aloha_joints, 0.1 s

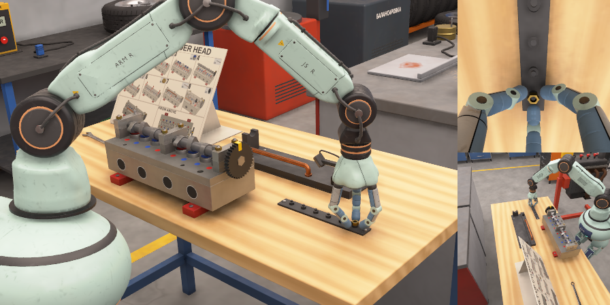R joints 57 47 82 11 46 -21, 295 -496 21, 1 -1 -100, 73 -68 1, 20, tips 0 -18 147, 16 9 147, -16 9 147. Torso joints 244. Base. Camera -793 -885 655, 78 50 -38, 51 -86 -6
[0.990, 0.818, 1.438, 0.191, 0.795, -0.369, 0.14, 0.000, -0.018, 0.147, 0.016, 0.009, 0.147, -0.016, 0.009, 0.147, 0.244, 0.000, 0.000, 0.000]

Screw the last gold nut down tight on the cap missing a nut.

[0.990, 0.817, 1.439, 0.192, 0.795, -0.369, 0.09, 0.000, -0.012, 0.147, 0.012, 0.006, 0.147, -0.012, 0.007, 0.147, 0.244, 0.000, 0.000, 0.000]
